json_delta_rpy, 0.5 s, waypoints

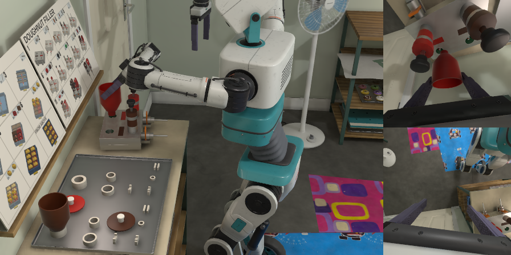R 382 -336 297, 0 0 -100, 0 100 0, 128. L 633 41 188, 69 11 -71, -16 99 0, 86. Base. Camera -351 1618 1128, 31 -79 -52, -93 -37 1

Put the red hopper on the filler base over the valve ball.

{"right": {"position": {"x": -0.2, "y": 0.4, "z": 0.4}, "rotation": {"roll": 0.1, "pitch": 0.0, "yaw": 0.0}}, "left": {"position": {"x": 6.0, "y": -16.0, "z": -8.0}, "rotation": {"roll": -0.1, "pitch": -0.2, "yaw": -0.4}, "grip": 0.60}}
